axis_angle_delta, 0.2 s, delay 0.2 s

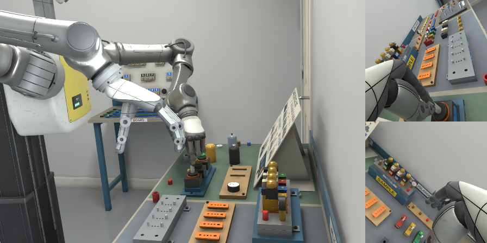R 425 -449 305, 0 0 -100, 100 0 0, 104, tips 9 -10 133, 25 112 135, 7 113 135, -11 113 131. L 480 -12 107, 2 -7 -100, -34 94 -7, 0, tips 17 -41 134, 18 -56 136, 7 -49 68, -11 -46 60. Base. Camera 570 -1199 535, -9 97 -24, 99 8 -8

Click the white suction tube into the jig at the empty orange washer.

right position: -0.2 0.1 0.1; rotation: -0.53 -0.80 -0.28 0.1
left position: -0.1 0.0 0.4; rotation: -0.79 -0.57 -0.21 0.2; thumb: 0.3 -2.7 -1.1; index: 0.5 2.7 -1.3; middle: 0.0 0.0 -0.1; ring: 0.0 0.0 0.0
base: 0.0 0.0 0.0
